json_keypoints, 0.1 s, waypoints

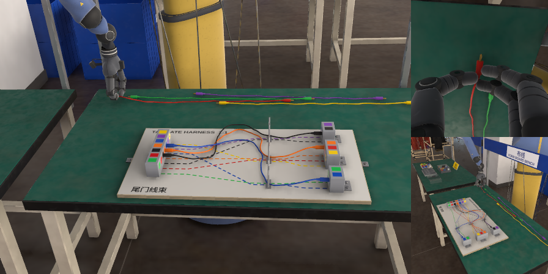R 55 -550 24, 0 0 -100, -69 72 0, 0, tips 0 -14 158, 15 12 161, -15 4 160. Base. Camera 1666 -1317 882, -68 51 -52, 62 78 -6
{"arm": {"points": [54.4, -549.6, 144.4, 61.7, -557.1, 24.5, 47.8, -542.6, 24.4], "thumb": [0.0, -14.1, 158.5], "index": [15.2, 12.2, 160.8], "middle": [-15.2, 4.5, 160.0]}, "base": [0.0, 0.0, 0.000]}

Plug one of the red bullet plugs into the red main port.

{"arm": {"points": [56.0, -550.9, 146.4, 63.4, -558.4, 26.5, 49.3, -543.8, 26.4], "thumb": [0.0, -6.1, 154.5], "index": [15.2, 4.2, 156.8], "middle": [-15.2, -1.5, 157.0]}, "base": [0.1, 0.2, 0.001]}
